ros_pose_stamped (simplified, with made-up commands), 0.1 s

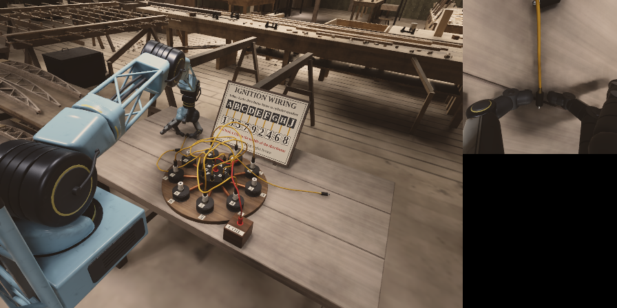R 898 300 865, -5 8 -100, -33 94 9, 23, tips 0 -24 157, 30 125 157, 0 22 160, -30 125 157. Base. Camera -121 -454 1621, 75 35 -56, 46 -88 6
pose: {position: {x: 0.8984, y: 0.2997, z: 0.8651}, orientation: {x: 0.168, y: -0.985, z: -0.042, w: 0.019}}
gripper: {position: 0.0230}
thumb: {thumb_x: 0.0000, thumb_y: -0.0239, thumb_z: 0.1574}
index: {index_x: 0.0303, index_y: 0.1246, index_z: 0.1569}
middle: {middle_x: 0.0000, middle_y: 0.0225, middle_z: 0.1602}
ring: {ring_x: -0.0303, ring_y: 0.1246, ring_z: 0.1570}
base: {forward: 0.0000, left: 0.0000, turn_left: 0.000}

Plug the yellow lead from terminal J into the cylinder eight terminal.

pose: {position: {x: 0.8977, y: 0.3000, z: 0.8618}, orientation: {x: 0.168, y: -0.985, z: -0.043, w: 0.019}}
gripper: {position: 0.0236}
thumb: {thumb_x: 0.0000, thumb_y: -0.0243, thumb_z: 0.1583}
index: {index_x: 0.0303, index_y: 0.1240, index_z: 0.1572}
middle: {middle_x: 0.0000, middle_y: 0.0224, middle_z: 0.1601}
base: {forward: -0.0001, left: 0.0000, turn_left: 0.000}
